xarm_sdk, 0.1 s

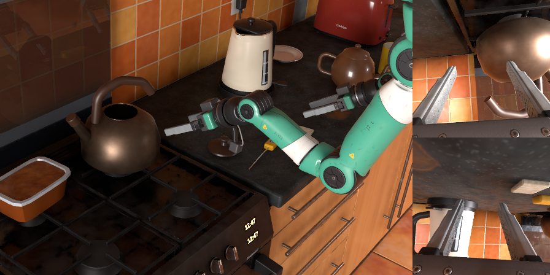R 406 -237 42, 82 21 -54, -24 97 0, 54. L 535 200 119, 84 0 -54, 0 100 0, 80. Base. Camera -316 1274 920, 50 -69 -52, -78 -62 7
right.set_servo_cartesian([405.8, -237.0, 42.1, 179.7, 57.2, -166.2])
right.set_gripper_position(574)
left.set_servo_cartesian([534.6, 199.6, 118.7, -180.0, 57.3, -180.0])
left.set_gripper_position(850)
base.move(0.0, 0.0, 0.0)

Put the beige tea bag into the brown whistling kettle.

right.set_servo_cartesian([384.4, -212.2, 40.7, 180.3, 53.7, -166.8])
right.set_gripper_position(542)
left.set_servo_cartesian([534.4, 199.7, 118.7, -180.0, 57.3, -180.0])
